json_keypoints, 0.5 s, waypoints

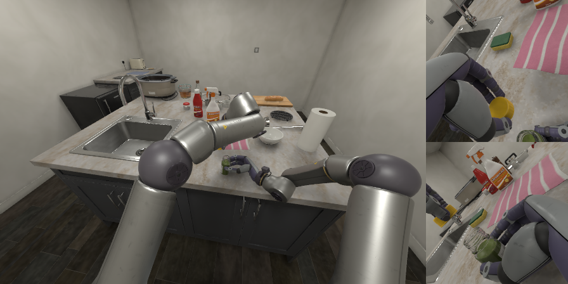R 547 -31 57, 12 98 -17, 99 -12 -1, 35, tips 18 22 137, 25 74 138, 6 74 138, -14 71 134. L 576 13 154, 0 0 -100, -68 -73 0, 30, tips 17 -27 137, 24 -74 138, 5 -74 138, -11 -27 72. Camera 57 6 549, 80 6 -60, 7 -100 0
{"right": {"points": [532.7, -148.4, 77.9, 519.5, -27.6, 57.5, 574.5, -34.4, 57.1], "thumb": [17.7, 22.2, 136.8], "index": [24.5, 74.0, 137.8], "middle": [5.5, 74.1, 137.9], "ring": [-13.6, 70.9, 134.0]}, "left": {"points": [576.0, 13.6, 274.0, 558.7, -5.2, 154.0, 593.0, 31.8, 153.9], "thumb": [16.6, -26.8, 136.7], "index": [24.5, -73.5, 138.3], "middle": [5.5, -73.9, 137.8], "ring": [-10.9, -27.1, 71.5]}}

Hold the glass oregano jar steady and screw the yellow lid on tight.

{"right": {"points": [532.5, -148.5, 77.8, 526.7, -28.6, 57.4, 566.9, -33.6, 57.1], "thumb": [18.5, 54.1, 127.0], "index": [23.5, 56.4, 132.0], "middle": [5.5, 63.6, 134.0], "ring": [-13.6, 66.3, 132.4]}, "left": {"points": [550.6, -10.6, 273.0, 541.7, -26.1, 153.0, 558.5, 5.5, 153.0], "thumb": [19.3, -56.1, 127.0], "index": [23.5, -56.0, 133.3], "middle": [5.5, -58.4, 131.7], "ring": [-10.9, -27.0, 71.8]}}
